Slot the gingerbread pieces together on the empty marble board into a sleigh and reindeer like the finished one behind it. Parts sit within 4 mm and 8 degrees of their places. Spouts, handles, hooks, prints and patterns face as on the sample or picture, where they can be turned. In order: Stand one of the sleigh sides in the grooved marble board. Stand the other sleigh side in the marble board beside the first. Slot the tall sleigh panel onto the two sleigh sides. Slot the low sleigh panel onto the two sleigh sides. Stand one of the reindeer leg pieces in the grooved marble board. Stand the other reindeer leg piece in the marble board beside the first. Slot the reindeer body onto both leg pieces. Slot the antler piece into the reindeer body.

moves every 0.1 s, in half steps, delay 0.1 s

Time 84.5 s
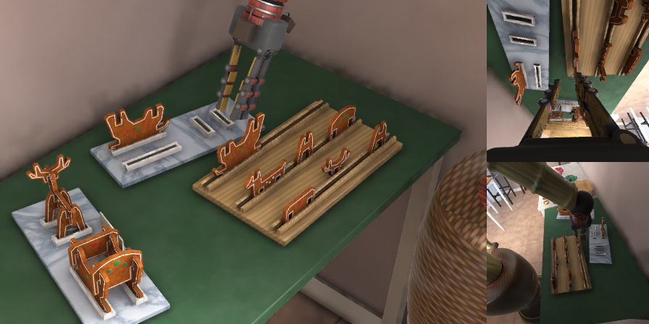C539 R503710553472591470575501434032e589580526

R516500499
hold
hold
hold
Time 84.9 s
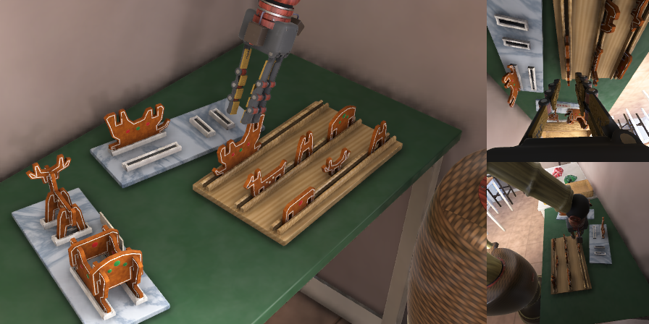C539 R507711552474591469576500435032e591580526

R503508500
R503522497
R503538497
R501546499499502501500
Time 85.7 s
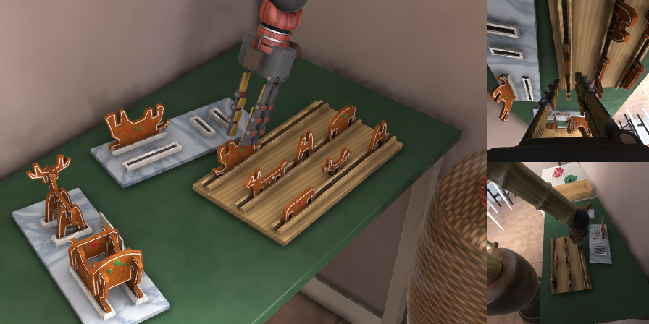C539 R507724552473591469576500435032e586585529

R503522500
R503514500
hold
R503498500
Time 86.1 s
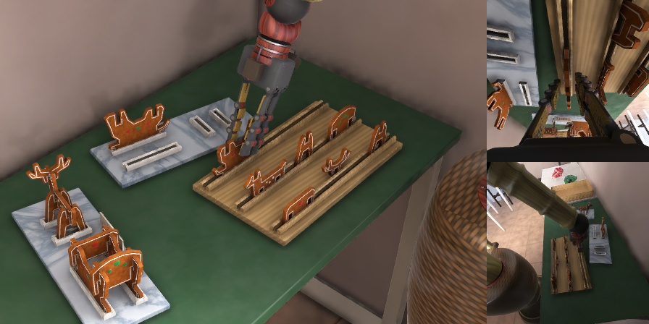C539 R507729552473591469576500435032e584588531

hold
R503496500500500500476
hold
hold
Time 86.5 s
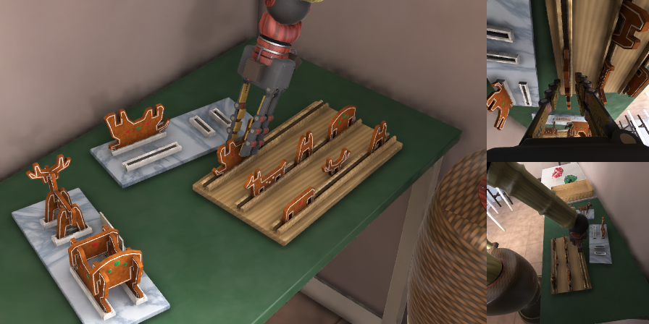C539 R507729552473591469576500435032e584588531

hold
hold
hold
hold
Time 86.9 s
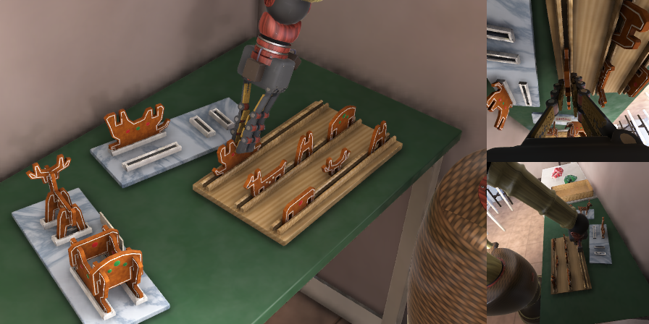C539 R507729552473591469576500435008e584588531

hold
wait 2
R503482500
R503466500
R501446501501502501500
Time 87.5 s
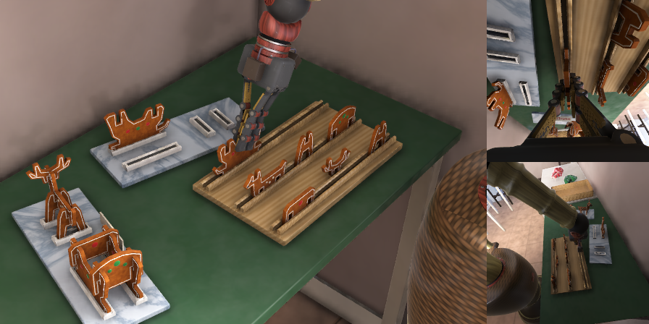C539 R507728552473591469576500434006e584588531

R501438499500506500500
R496444499500516500500
R490460501500524500500
R487482501499532499500
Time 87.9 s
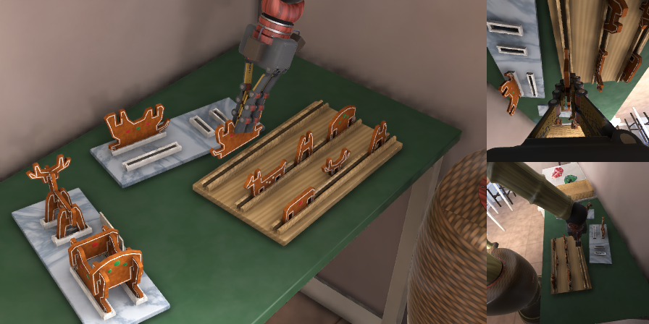C539 R506717552471591472570501429006e589582527

R484492501499536499500
R482496501500540500500
R482494501501540501500
R483496500499542501500
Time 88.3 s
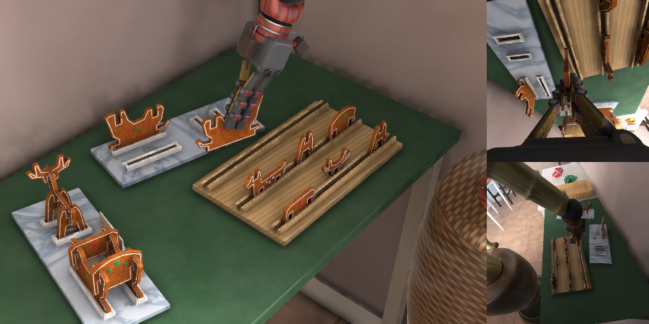C539 R502716552465591480550500413006e590580524

R483496500499542501500
R483498503500542500500
R483496503500540500500
R483496503500540500500
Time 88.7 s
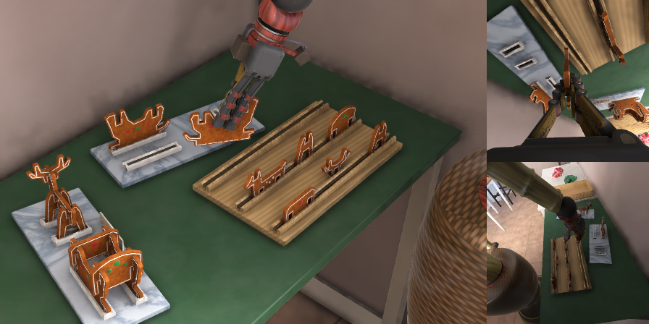C539 R498716552460591490523500403006e591579521

R484496501500542500500
R482494501500542500500
R484496501500542500500
R483496503500542500500
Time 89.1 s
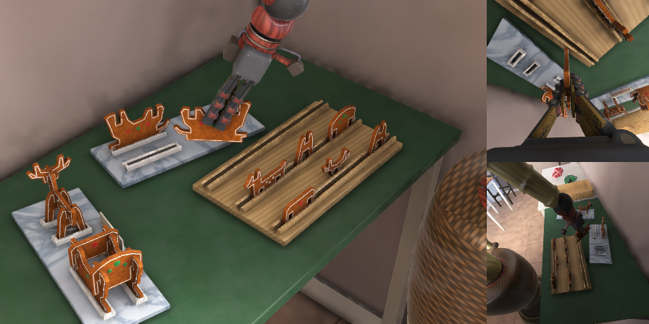C539 R494716552460591502494499400006e588577519

R483496503500542500500
R486496503500538500500
R487496501500536500500
R489496503500538500500
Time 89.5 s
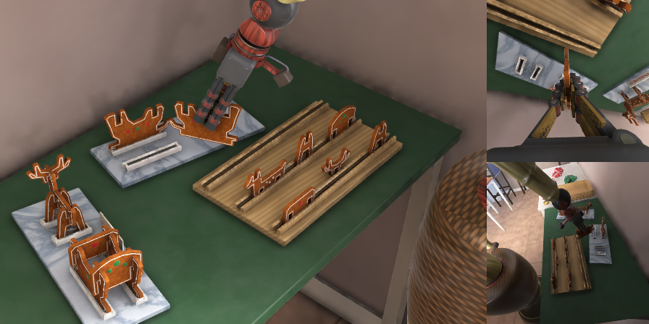C539 R490716553462592513467500405006e583574517

R486494503500540500500
R484496504501540501500
R483494503501542501500
R486496503501542501500
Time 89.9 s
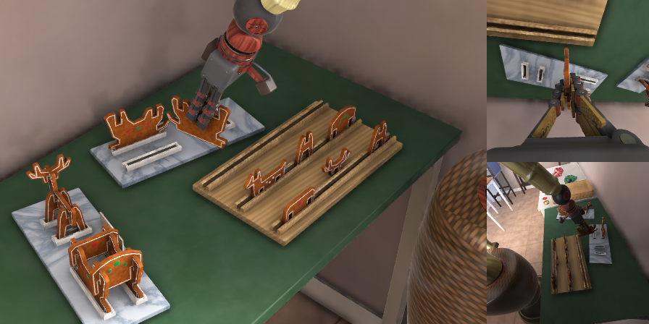C539 R486716553467592522444500417006e579575515

R483494503501544501500
R483494503499542501500
R484494501499542501500
R484496501500542500500
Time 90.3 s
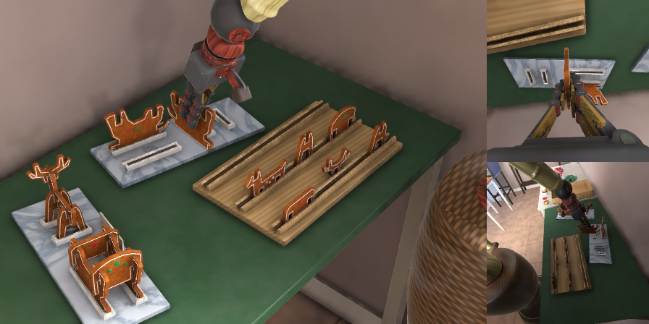C539 R483716553475592531422499437006e576579512

R484496501501542501500
R484496501501542501500
R486496500499542501500
R486496500500542500500
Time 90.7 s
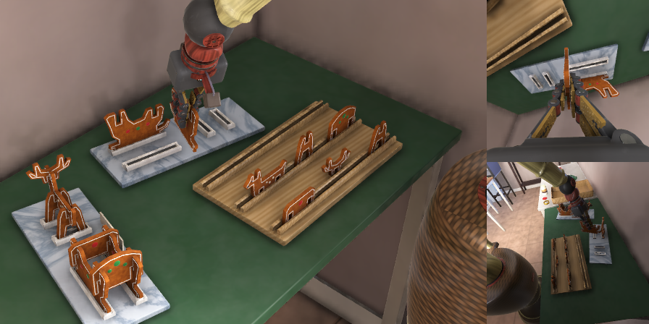C539 R479716553485592537407500463006e570583511

R484494501500540500500
R483496500501540501500
R484500501500542503500
R484504501500542500500
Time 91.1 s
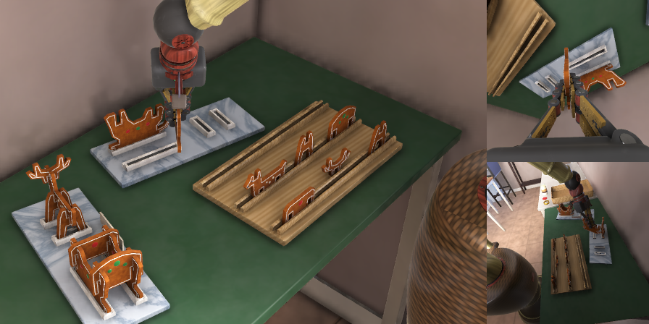C539 R475716553496592540400500491006e563588510

R484504501500542500500
R483506500500540500500
R486508500501540501500
R486508500501540501500
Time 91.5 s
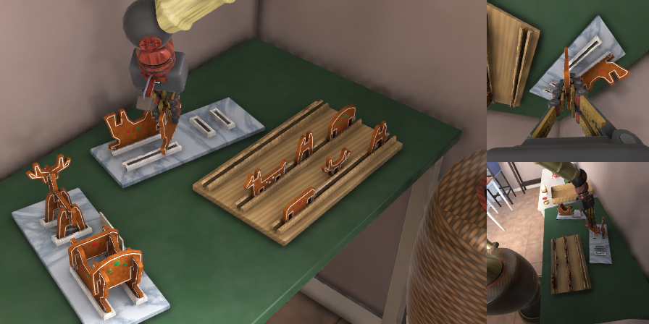C539 R471718554508592539402500520006e555595511

R486508500500542503500
R483508500499542501500
R483508500500542500500
R486510500500540500500
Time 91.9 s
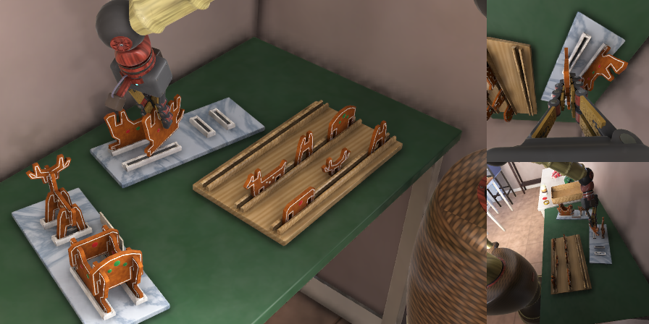C539 R468720553519592535412500548006e547603512

R486508500501540501500
R486506500501538501500
R486508500500536500500
R489508500499530501500
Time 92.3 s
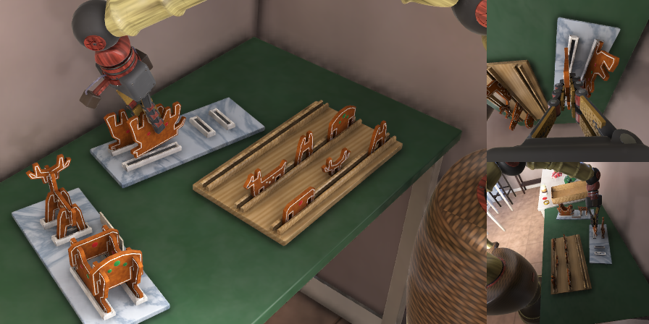C539 R464723553528591529429500570006e540611515

R493508501500522500500
R497504500501514501500
R501502499
hold
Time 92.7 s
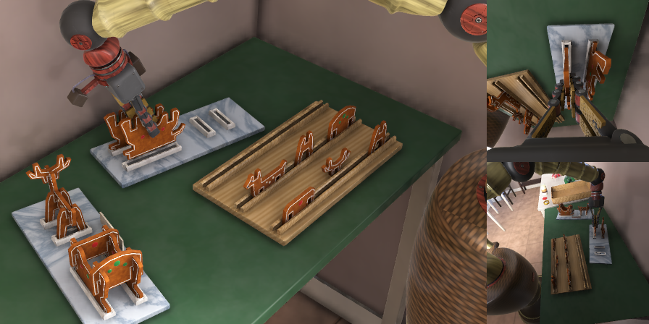C539 R462725553532592525440500580006e536618517

hold
R503496500
hold
hold
hold
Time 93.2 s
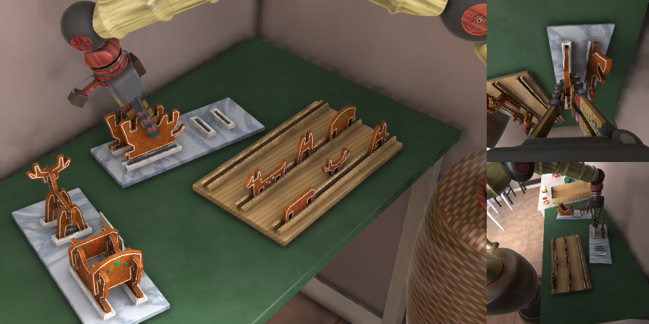C539 R462725553532592525440499580006e536618517

hold
hold
R503494500
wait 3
R504500499500502500500
R504504499
R504506499499502499500
R503504500
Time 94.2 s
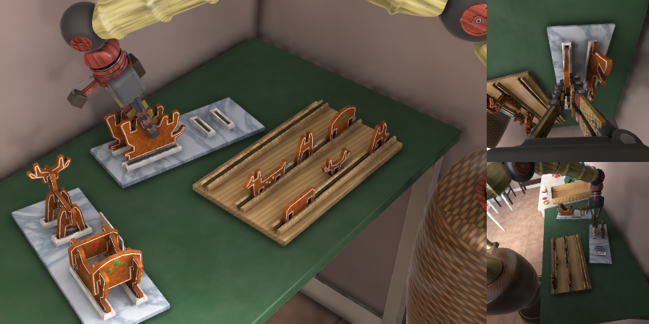C539 R462726553532592524440499580006e536618517

R504506501
R503506500
R504510499
R503510500
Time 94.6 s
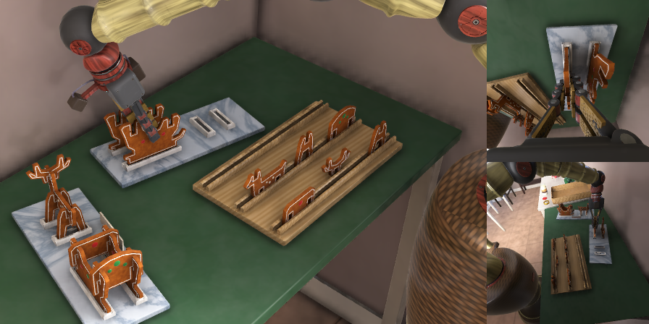C539 R462728553533591524441500580006e535620517

R504510499
R504508499
R501502499
R504498499
